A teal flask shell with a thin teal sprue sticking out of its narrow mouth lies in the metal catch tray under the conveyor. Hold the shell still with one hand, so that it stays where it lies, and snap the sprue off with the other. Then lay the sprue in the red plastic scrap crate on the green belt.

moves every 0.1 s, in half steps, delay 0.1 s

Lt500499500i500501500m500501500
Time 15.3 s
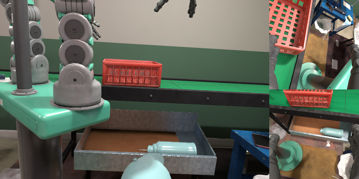C513 R536463455483566573598501522126t500425646i512574647m488574647e490407383 L441480568575564482514458410126t500575645i512426647m488426647e343421539

R504504502t500506500i500494500m500494500 L502504496t500494500i500506500m500506500
R506512506499496498500t500512500i500489500m500489500 L508510490499502503500t500488500i500512500m500512500
R510526515497492499500i500489500m500489500 L517522482499502506500t500488500i500512500m500512500
R516542523494490499500t500507500i500497500m500497500 L527536472498504511500t500490500i500511500m500511500
R521560532493484500500t500506502i500495501m500495501 L537552458497506514500t500493500i500511500m500511500
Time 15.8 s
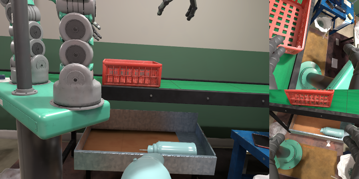C513 R538468458480568571596501527109t500437646i512563647m488563647e495408385 L444485564572567480514458410105t500562646i512439647m488439647e347420539

R525576541492480498500t500497500i500498500m500498500 L547564447497506517500t500495500i500511500m500511500
R528588546489478498500t500500499i500497499m500497499 L551574439496506519500t500495500i500511500m500511500
R528592549489478498500t500501498i500498499m500498499 L552578437497508521500t500494500i500511500m500511500
R528592549491476497500t500507500i500496500m500496500 L552576441499508520500t500493500i500511500m500511500
R531594549492476496500t500519501i500486501m500486501 L553580438497508521500t500492500i500511500m500511500
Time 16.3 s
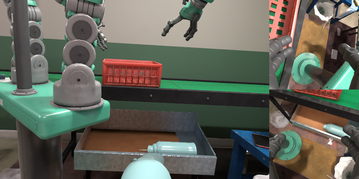C513 R545491469467574559589503545103t500439646i512559647m488559647e516416400 L457504549558577474515458410080t500553646i512456647m488456647e368418541

R531592549491478494500t500503501i500497501m500497501 L554582440496506519500t500491500i500512500m500512500
R528596549489480495500t500496499i500504499m500504499 L553584443496506519500t500491500i500512500m500512500
R523596549491478494500t500490499i500508499m500508499 L552582448499506520500t500491500i500512500m500512500
R522596548492478496500 L554584452499506520500t500491500i500512500m500512500
R522594548493478493500 L553588453499506520500t500490500i500512500m500512500
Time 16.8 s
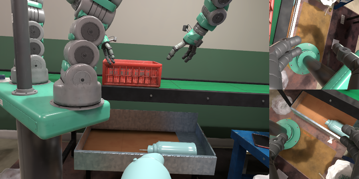C513 R552513481460579547579504561101t500441646i512558647m488558647e532425416 L469523536543585469517459410054t500542646i512470647m488470647e392421543

R522596548493480493500 L553590457499504520500t500488500i500506500m500506500
R522594548494480492500 L554592462502504521500t500487500i500505500m500505500
R522596548494480492500 L555592463502504521500t500487500
R521596546495478489500 L553596467500502522500t500496499i500505499m500505499
R518598545495478489500 L552596470500502522500t500488495i500511496m500511496
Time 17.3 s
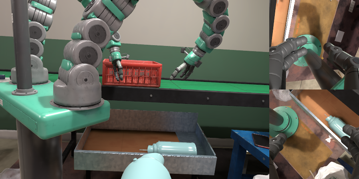C513 R558541494457584533564503577103t500440646i512559647m488559647e548443442 L485550524522592467522462410026t500524646i512481647m488481647e433434542

R517596547498480489500 L551598476503502522500t500497499i500502499m500502499
R518598548498480489500 L553598479504500521500t500490498i500505499m500505499
R518596545498480489500 L552600484504498521500t500502502i500495502m500495502
R516596545498480487500 L551600490506496520500t500502502
R514596546498480487500 L547604495509496521500i500495501m500495501
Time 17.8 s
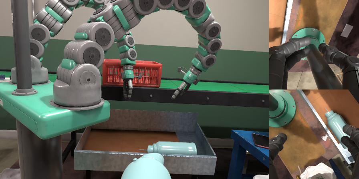C513 R562566506459588523549500587103t500440646i512559647m488559647e555461463 L498576519502595469528470409018t500519645i512484646m488484646e466454533

R512598547501480487500 L547604502511494519500
R514598546503480486500 L543604507511492519500
R514598546503480486500 L542606513513490520500
R511596548503480486500 L540606517517486518500
R511596548503482483500 L535606520520484516500
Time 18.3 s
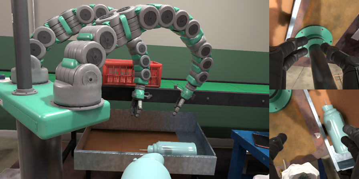C513 R566592518464592516531496595103t500440646i512559647m488559647e557481481 L509604520485597479539486409022t500520646i512481646m488481646e489481525

R512596550505482482500 L531606528524482511500
R511596548508482483500 L527608533526482507500
R507596550508482483500 L518606538529480504500
R510594551509484482500 L515600548531476499500
R508592552511484483500 L506598556531476496500
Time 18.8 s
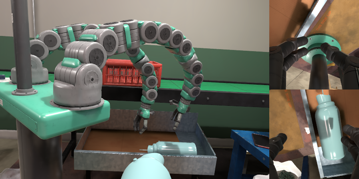C513 R568618531474595516513488598103t500440646i512559647m488559647e554502495 L515631528479598499554510416022t500520646i512481646m488481646e497509523

R511588553512486482500 L504592560532478491500
R508582545512490482500 L500582558528482488500
R507566536511492483500 L497568550524486486500
R507548524508496487500 L498550540518490488500
R504530517504498492500 L497530528513494491500
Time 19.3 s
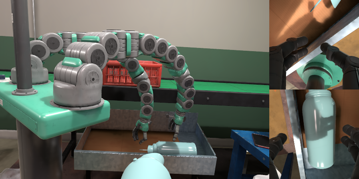C513 R570637541485596521501479598103t500440646i512559647m488559647e551519503 L515651540486598517566522428022t500520646i512481646m488481646e497527523

R504514509 L498516518
L498506508502498496500
R501500502502500499500
hold
hold
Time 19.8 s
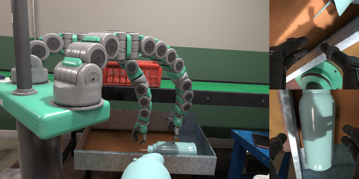C513 R571639543486596522501477597103t500440646i512559647m488559647e550521503 L515653542489597519568522430022t500520646i512481646m488481646e496528524

hold
L499500503
L498500504
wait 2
L501500502
R503508501502500499500 L502504503503500501500
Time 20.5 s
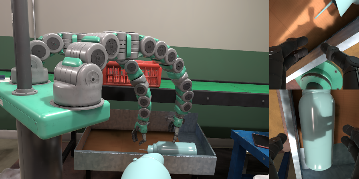C513 R571639543486596523501477597103t500440646i512559647m488559647e550521503 L515653543489597520568522430022t500520646i512481646m488481646e496528524

R505520504502500496500 L503508505
R508540509504502495500 L503516508503500498500
R512556514504502492500 L503526512504500495500
R513570516508502490500 L506534516506502494500
R513572520509502489500 L508538519508502494500
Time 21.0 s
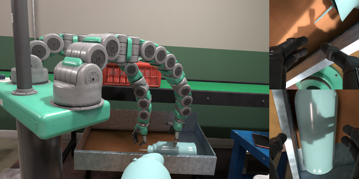C513 R573650546491596526500474596103t500440646i512559647m488559647e550532504 L516658546491597523568523431022t500520646i512481646m488481646e496534525

R511564517508502490500 L508534519507500493500
R507550514506502491500 L508528516506500494500
R506532516504502492500 L505518511504502495500
R502522511 L503512505502502496500
R501512504 L503506501
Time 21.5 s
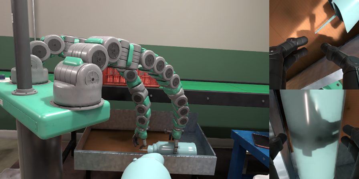C513 R576661550498595530500470595103t500440646i512559647m488559647e548544505 L518665549495596527569523431022t500520646i512481646m488481646e495540526

hold
hold
R500500500 L500500500
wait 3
L502500499
hold
hold
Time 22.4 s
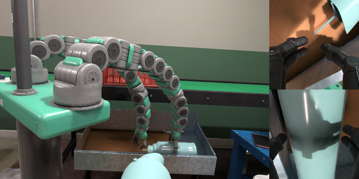C513 R576662550498595530500470595103t500440646i512559647m488559647e548545505 L518665549495596527569523431022t500520646i512481646m488481646e495541526

hold
Rt500506500i500495500m500495500 L501506502502500499500
L502510503502500496500
Ri500495500m500495500 L503516508502500496500
Ri500495500m500495500 L504518509504502495500
R500506500i500495500m500495500 L504520509504502495500
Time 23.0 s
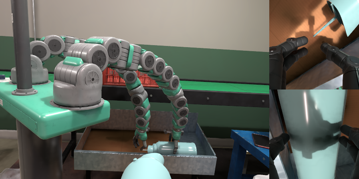C513 R576662550498595530500469595092t500445646i512554647m488554647e548544505 L519668551498596529569522431022t500520646i512481646m488481646e495544526

R500510500t500501500i500495500m500495500 L506518508504502495500
R500512500t500499500i500499500m500499500 L506516508504502495500
R499516498t500504501i500495501m500495501 L503512505
L502508503501500497500
L501504502
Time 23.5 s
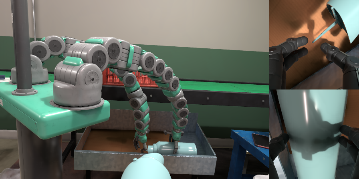C513 R576663550498595531500469595092t500445646i512554646m488554646e548546505 L520672552502595531569522431022t500520646i512481646m488481646e494548526

Rt500504500
hold
Lt500496500i500502500m500502500
L502506503501500497500t500496499
L505512504502502496500t500488496i500508498m500508498
L505514504502502496500t500498500i500503500m500503500
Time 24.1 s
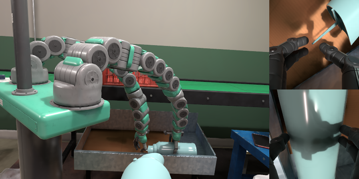C513 R576663550498595531500469595091t500445646i512553646m488553646e548546504 L520673553503595532569521431015t500516645i512483646m488483646e494549526

L504510502t500493497i500505498m500505498
Lt500504502i500499501m500499501
hold
L500500500
hold
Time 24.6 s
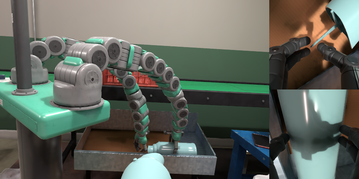C513 R576663550498595532500468595091t500445646i512553646m488553646e548546504 L521674553504595532569520431013t500516646i512485646m488485646e493550526

Lt500497500i500502500m500502500
Lt500495500i500505500m500505500
L502500499t500495500
Lt500495500i500505500m500505500
Lt500495500i500505500m500505500
Lt500495500i500505500m500505500
Lt500496500i500505500m500505500
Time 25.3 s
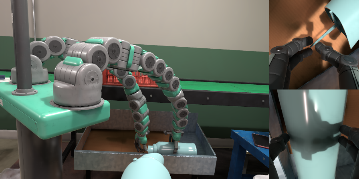C513 R576663550498595532500468595091t500445646i512553646m488553646e548546504 L521674553504595532569520431000t500509646i512491647m488492647e493550526

Lt500495497i500504498m500503498
Lt500485492i500511494m500510495
Lt500476484i500519489m500516490
Lt500476484i500520489m500516491
L500500500t500476485i500521489m500515492
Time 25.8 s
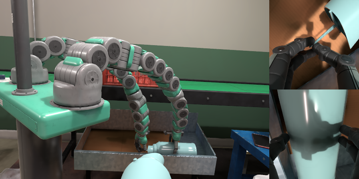C513 R576663550498595532500468595091t500445646i512553646m488553646e548546504 L521674553504595532569520431000t500504644i512493646m488499644e493550526

Lt500478487
Lt500481489i500520490m500512494
Lt500486493i500516493m500507497
Lt500492496i500511495m500503499
Lm500503499
L497500499
L496500501
L493500500
L491502501t500487494i500513494m500506497
L491502501t500485492i500515493m500508496
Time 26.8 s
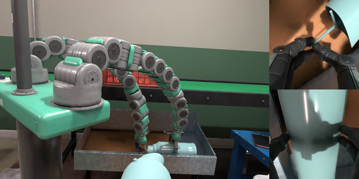C513 R576663550498595532500468595091t500445646i512553646m488553646e548546504 L520674553504595532569520431000t500505644i512493646m488499644e493550526

L493500500t500489495i500512495m500505498
L494498499i500512494
L493500500t500491496i500511495m500504498
L491500501e504496492
L491500501i500512495e506496491
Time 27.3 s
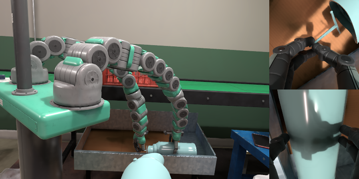C513 R576663550498595532500468595091t500445646i512553646m488553646e548546504 L518675553505595532569520431000t500505645i512493646m488499644e493549526

hold
L497500499
hold
hold
R499502498t500503500i500496500m500496500 L493492500498500501500
R499492496t500501500i500499500m500499500 L484482498498500504500t500492497i500511495m500503499
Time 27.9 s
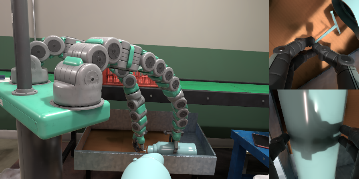C513 R576663550498595532500468595091t500445645i512553646m488553646e548546504 L517674553504595532569520431000t500505645i512493647m488499644e494548525

R500474493t500499500i500501500m500501500 L479462494496504505500t500493497i500510495m500502499
R501456490500500500500t500498500i500503500m500503500 L479444487496512508500t500494497
R502438482t500496500i500505500m500505500 L483424478495522511500t500493497
R501428473502500503500 L487412466496532512500t500492496i500511495m500504498
R502424467503498505500 L498404461499536513500t500490496
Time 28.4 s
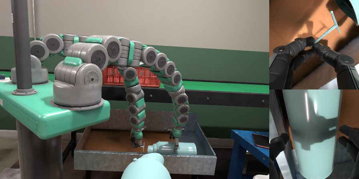C513 R576653547499595532500468595095t500443646i512556646m488556646e550532502 L512661549502596529560522423000t500505645i512493647m488498645e494531523

R503426462503498505500 L499406460499538513500t500489495i500513494m500506498
R504428459503498505500 L504408459498538511500t500488494i500514493m500507497
R503432457504498507500 L503406457499538510500t500487493i500515492m500508496
R505440461 L506408458501540509500m500507496
R505452468503498505500 L505406461501540509500m500507496
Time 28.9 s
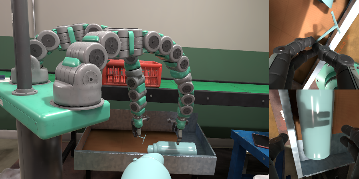C513 R577635537495593536500464593098t500442645i512557646m488557646e556513491 L513636539504596528529526408000t500504645i512494646m488499644e493506511

R503466479 L503408464501538509500i500515493
R500480486 L505404468501538509500
R500492493 L501404473501540509500
L502404474503540508500
L503402479503540508500e467412498
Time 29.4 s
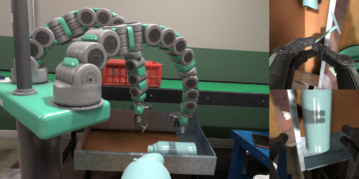C513 R577628532493593537500463593098t500442645i512557646m488557646e557509487 L513612531507596527494528404000t500504645i512494646m488499644e488483505

L502402482503540508500e461412507
L498402487504538507500e457414512
L497402492504538507500e454416514
L499400496504538507500e450418519
L498400501506540508500e448422523
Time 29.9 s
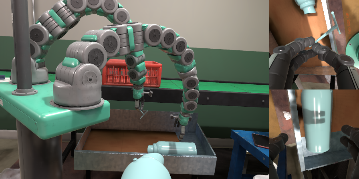C513 R577628532493593536500463593098t500442645i512557646m488557646e557509487 L513587527513595527460530413000t500504645i512494646m488499644e476461507

L496400505507540507500e445426525
L494404509507538507500e441432530
L492404513507538507500
L492406517507538507500
L491406523507538507500
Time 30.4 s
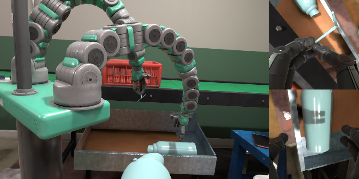C513 R577628532493593536500463593098t500442645i512557646m488557646e557509487 L511561529517594528431532435000t500504645i512494646m488499644e460443514

R500498500 L488412525508536509500
L490412528510538508500
L489414531510538508500
L491416533510536508500e441466537
L488418537510536508500
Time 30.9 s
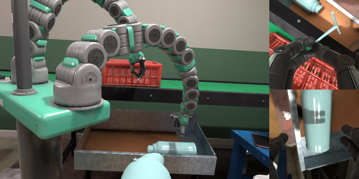C513 R577628532493593537500463593098t500442645i512557646m488557646e557509487 L509538536521594528412531464000t500504645i512494646m488499644e444431524

L489424538510536508500
L486426541511536509500t500488494i500516492
L486432541513538508500
L484438542513538508500
L487440545513536508500
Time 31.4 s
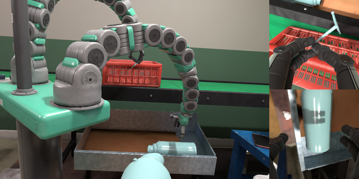C513 R577628532493593537500463593098t500442645i512557646m488557646e557509487 L505519547524592529404526498000t500504645i512494646m488499644e430425532

L488442547511536509500
L487452549512536511500e467498529
L486462548512536511500
L489470548513536508500
L488476551513536508500
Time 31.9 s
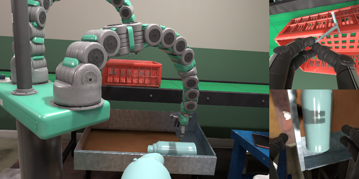C513 R577628532493593537500463593098t500442645i512557646m488557646e557509487 L502506559527592530407517532000t500504645i512494646m488499644e421424539

L487488552514536510500
L488498551512534511500
L491506552512534511500
L493512550512536511500
L492520549512536511500
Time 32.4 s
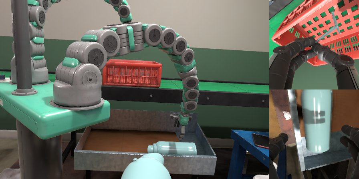C513 R577628532493593537500463593098t500442645i512557646m488557646e557508487 L499504572528591531421504561000t500504645i512494646m488499644e417426546

L493528548514536510500
L497536545513536508500
L500542543511534509500e504522521
L501544538509528511500e509518518
L498542530508524509500
